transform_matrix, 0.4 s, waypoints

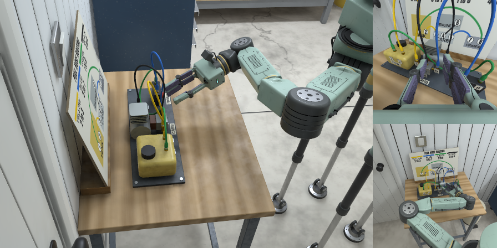R 707 -172 110, 95 7 -31, 8 -100 4, 38. Base. Camera 1091 602 845, -34 -62 -70, -90 44 5
matrix: 0.306 0.083 0.948 0.707 0.060 -0.996 0.068 -0.172 0.950 0.036 -0.310 0.110; gripper: 0.038
base: 0.000 0.000 0.000

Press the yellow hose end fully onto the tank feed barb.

matrix: 0.549 0.057 0.834 0.676 0.032 -0.998 0.048 -0.170 0.835 0.001 -0.550 0.156; gripper: 0.040
